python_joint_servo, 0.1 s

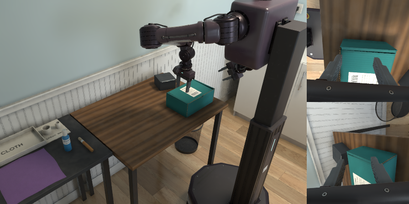R joints 71 31 -143 132 -55 -101 98, 285 -173 948, 77 -1 -64, -64 0 -77, 50. L joints 80 40 -109 120 -71 -23 78, 345 130 951, 6 0 -100, 100 0 6, 60. Torso joints 871. Base. Camera -494 1148 1720, 61 -57 -55, -68 -73 0
right.servo_j([1.246, 0.540, -2.492, 2.308, -0.953, -1.768, 1.709])
right.gripper.move(0.050)
left.servo_j([1.401, 0.693, -1.902, 2.095, -1.234, -0.394, 1.364])
left.gripper.move(0.060)
torso.move(0.871)
base.move(0.000, 0.000, 0.000)

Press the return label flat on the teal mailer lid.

right.servo_j([1.244, 0.542, -2.486, 2.308, -0.951, -1.766, 1.702])
left.servo_j([1.401, 0.692, -1.902, 2.094, -1.234, -0.394, 1.364])
